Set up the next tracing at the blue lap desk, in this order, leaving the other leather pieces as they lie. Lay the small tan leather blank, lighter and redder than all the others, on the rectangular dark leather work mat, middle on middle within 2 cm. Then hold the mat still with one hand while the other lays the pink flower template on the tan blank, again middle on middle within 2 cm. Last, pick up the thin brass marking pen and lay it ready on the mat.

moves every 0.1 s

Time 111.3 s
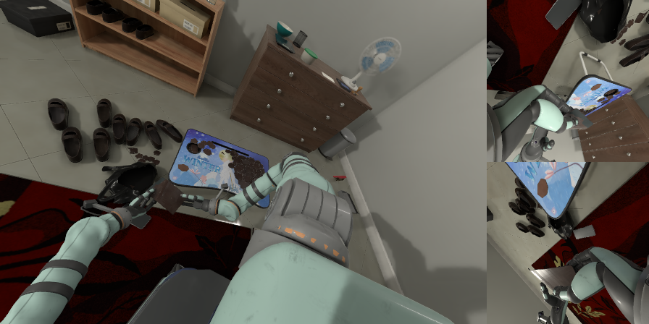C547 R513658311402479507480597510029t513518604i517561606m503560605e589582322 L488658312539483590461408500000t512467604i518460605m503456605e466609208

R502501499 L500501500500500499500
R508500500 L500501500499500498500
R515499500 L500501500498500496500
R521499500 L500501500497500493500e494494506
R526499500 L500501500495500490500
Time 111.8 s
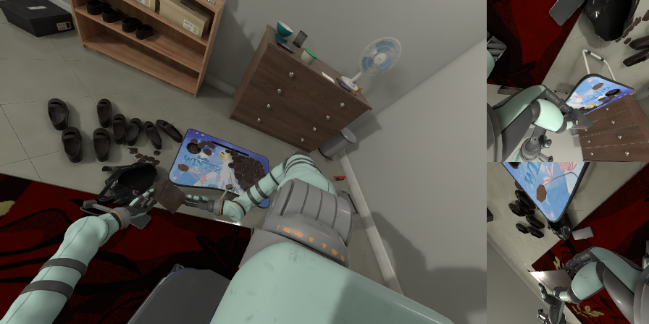C547 R519657311402479507480598510030t513518604i517561606m503561605e591580322 L488658312538483591454411503000t512467604i518460605m503456605e465608209

R525498500 L500501500494500488500e496492509
R520499499 L500501500494500487500
R511500499 L500501500494500487500
L500501500495500488500e500491512
L500501501496500491500
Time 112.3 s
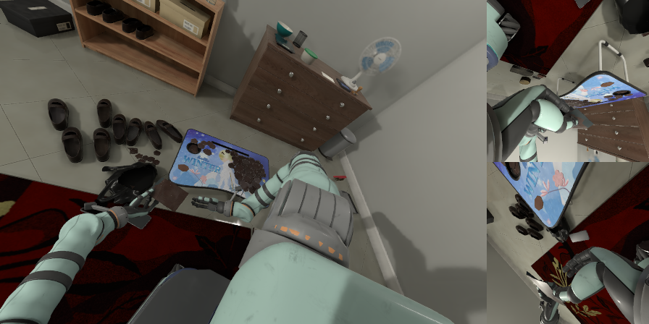C547 R528657311402479507480598510030t513518604i517561606m503561605e594577321 L488658312534485593435425512000t512467604i518460605m503456605e466604215

L499502501497500495500
L500501501
hold
hold
hold
Lt505483493
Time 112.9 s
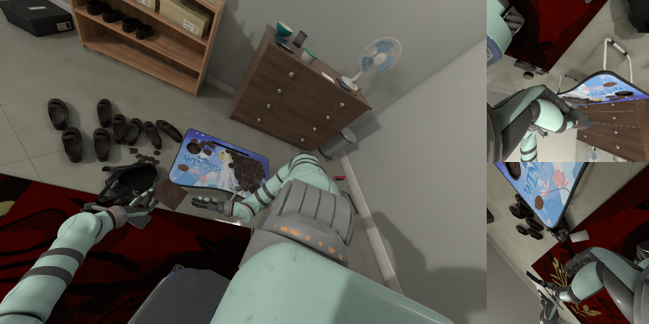C547 R528657311402479507480597510030t513518604i517561606m503561605e594577321 L488658312534486593431429514000t512467604i518460605m503456605e467602216

hold
L500502501
hold
L499502501
hold
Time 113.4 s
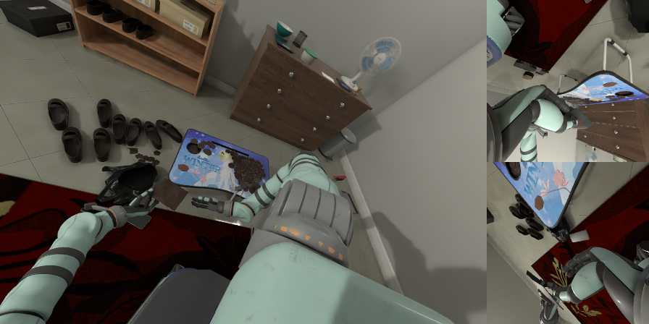C547 R528657311402479507480597510030t513518604i517561606m503561605e594577321 L488658312534486593431429514000t513467604i518460605m503456605e467602217

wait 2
Rt500497501i500504501m500497498
Rt500488501i499513501m500485489
Rt500479501i497522500m501477474
Rt500476498i496524497m502479466
Rt500481498m502489470
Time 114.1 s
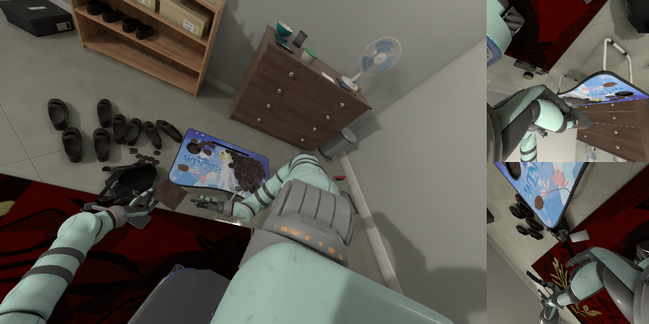C547 R528657311402479507480597510047t513500606i515581606m504539582e594577321 L488658312534486593432428514000t513467604i518460605m503456605e467602217

Rm501497483
Rm500499493
Rm500500496
Rm500501497
R501500501t500506501i500494501
